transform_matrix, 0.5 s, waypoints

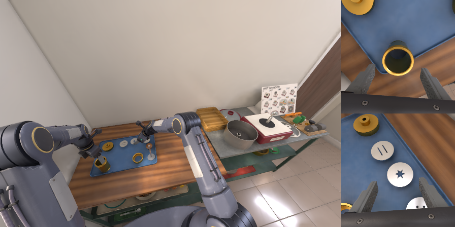R 632 107 68, 29 60 -75, 90 -44 0, 71. L 483 326 134, 0 0 -100, -59 -81 0, 78. Base. Camera 58 -17 754, 75 -17 -64, -21 -98 0
right matrix: 0.329 0.898 0.292 0.632 0.670 -0.440 0.598 0.107 0.665 -0.001 -0.747 0.068; gripper: 0.071
left matrix: 0.809 -0.588 0.000 0.483 -0.588 -0.809 -0.001 0.326 0.001 0.001 -1.000 0.134; gripper: 0.078
base: 0.000 0.000 0.000

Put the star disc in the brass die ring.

right matrix: 0.330 0.898 0.293 0.652 0.670 -0.441 0.598 0.141 0.666 -0.001 -0.746 0.028
left matrix: 0.809 -0.588 0.000 0.483 -0.588 -0.809 0.000 0.325 0.001 0.000 -1.000 0.134
